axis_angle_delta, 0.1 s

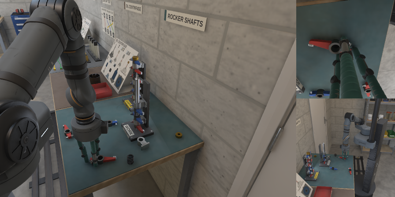R 212 250 16, 0 0 -100, -42 -91 0, 36. Base. Camera 428 -250 608, -1 86 -51, 100 3 3

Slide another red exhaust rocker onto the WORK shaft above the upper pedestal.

position: 0.0 0.0 0.0; gripper: 0.0
base: 0.0 0.0 0.0
